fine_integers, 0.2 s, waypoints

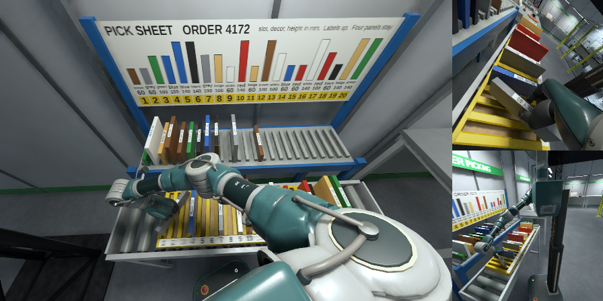R 426 68 877, 2 -11 -99, -61 -79 7, 4, tips 19 34 124, 16 59 126, 7 45 63, -10 43 56, -22 42 51. Base. Head -26 52. Camera 122 -33 1578, 55 -27 -79, -44 -90 0
42572,6810,87697,28863,-9800,867,356,1937,3356,12394,1576,5945,12556,661,4479,6253,-986,4317,5606,-2187,4191,5068,0,0,0,-4547,9091

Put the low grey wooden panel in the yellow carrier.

42569,6847,85876,28900,-9700,900,0,2175,7060,10494,2371,2244,10355,654,4506,6335,-996,4338,5602,-2116,4094,5138,-16,-18,-1,-4519,9071
